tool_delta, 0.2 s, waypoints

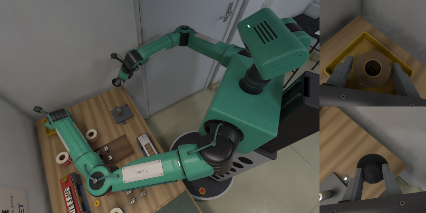R -242 684 632, -57 82 4, 12 4 99, 32. L -581 773 410, -61 73 31, 45 0 89, 68. Base. Camera 823, 1 83 55, 100 -1 0

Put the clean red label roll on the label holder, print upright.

R500500500500499500489 L507496463500500500503 B500500500
